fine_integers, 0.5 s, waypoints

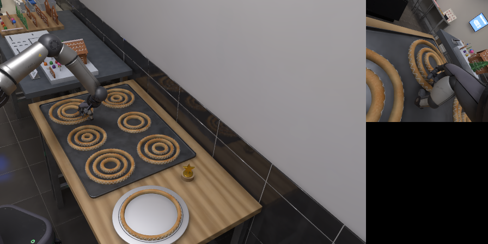R 444 -271 24, 0 0 -100, 27 96 0, 18, tips 14 17 90, 14 61 91, 5 36 62, -9 34 55. Base. Camera -652 -1095 1022, 77 23 -60, 35 -93 9
44360,-27133,2377,-4316,-31086,15,1837,1397,1749,9039,1426,6084,9121,510,3609,6195,-856,3358,5502,0,0,0

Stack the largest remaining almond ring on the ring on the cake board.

45101,-25353,987,-4447,-31069,8,1811,1394,1729,9039,1429,6090,9117,511,3610,6207,-858,3431,5437,-32,-38,-1
